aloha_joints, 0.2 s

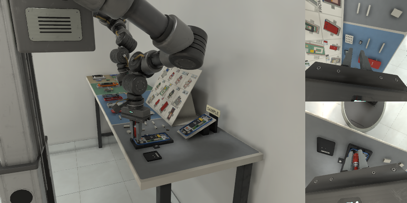R joints 63 -10 -115 99 -75 -30 163, 274 26 44, 1 0 -100, -60 80 -1, 15. L joints 76 58 -123 136 -54 -57 -114, 338 348 133, 35 5 -94, -94 1 -35, 22. Torso joints 936. Base. Camera 106 -773 430, 27 92 -29, 96 -28 0
[1.320, 1.006, -2.150, 2.382, -0.947, -0.997, -1.985, 0.20, 1.092, -0.172, -2.012, 1.723, -1.302, -0.522, 2.853, 0.13, 0.936, 0.000, 0.000, 0.000]

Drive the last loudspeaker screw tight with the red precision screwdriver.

[1.319, 1.006, -2.149, 2.381, -0.946, -0.997, -1.986, 0.20, 1.093, -0.170, -2.011, 1.724, -1.302, -0.522, 2.853, 0.00, 0.936, 0.000, 0.000, 0.000]
